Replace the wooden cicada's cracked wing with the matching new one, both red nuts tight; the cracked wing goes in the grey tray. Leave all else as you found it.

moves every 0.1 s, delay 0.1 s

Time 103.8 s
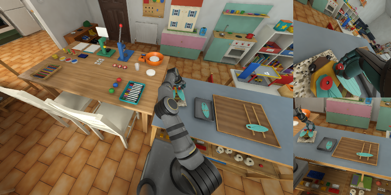C553 R567653392500600501597500523015t510525604i517553605m503552605e522595308

hold
R501499499500504500500
R501499499500508500500t508523491
R501499499500512500500
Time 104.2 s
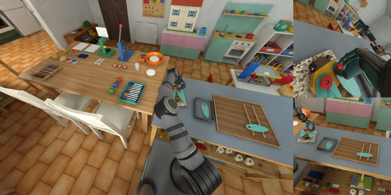C553 R567653392500600500598500522015t511525604i517553605m503552605e521594308

R501499499500514500500
R501499499500517501500
R500499499500519501500
R501499498500515501500
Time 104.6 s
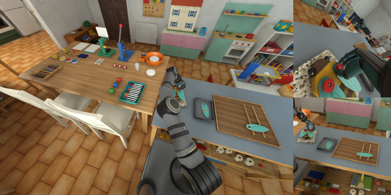C553 R567653392500600501600500507015t511525604i517552605m503553605e525597310

R500499498500509500500t507517494i499489496m501493497
Rt502506499i500496499m500497499
Rt500499500i500501500m500501500
Rt500499500i500501500
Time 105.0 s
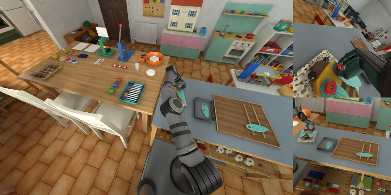C553 R567653392500600501600500496016t510524604i518553605m503553605e529600312

Rt501498500i499502500m500502500
Rt501498500i499501500m500502500
Rt501494500i499505500m500506500
Rt501494500i500507500m500506500
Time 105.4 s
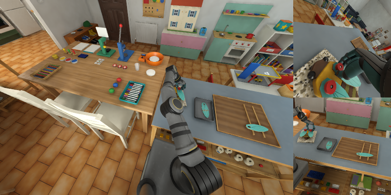C553 R567653392500600501600500496021t511522604i517556606m503556605e529600312

R501499500t501496500m501505500
Rt501498500i500502500
R501498500500499500500t501504500i500496500m501496500
R501495500500493500500t501505501i500494500m500495500
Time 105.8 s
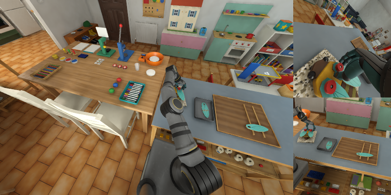C553 R567652392500600501600500496032t512517604i517562606m503561605e529600312

R501490499500485500500i500494500m500495500
R501486499500480500500t501504500i500494500m500495500
R500484498500477500500t500505500i500494500m500495500
R498484492500476500500t500505500i500499500m500495500
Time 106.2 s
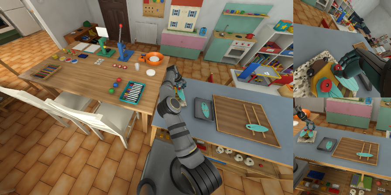C553 R567649392500600500599500512020t513523605i517555606m504555605e525596310

R496485485500475500500t500505500m500495500
R494489474500475500500t500505500m500495500e472462470
R491495467500475500500t500506500m500494500
R490499462500476500500t500505500m500494500
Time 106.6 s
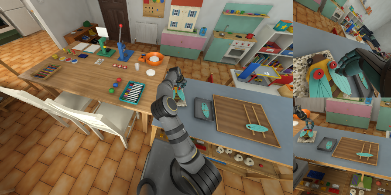C553 R566645387499600500592500539010t513529605i517555606m504549606e517585303

R489501460500476500500t500506500m500494500
R489501459499476500500t500506500
R489501459499476500500t500507498i500493499m500498499
R489501459499475500500t501515494i500487496m500495497
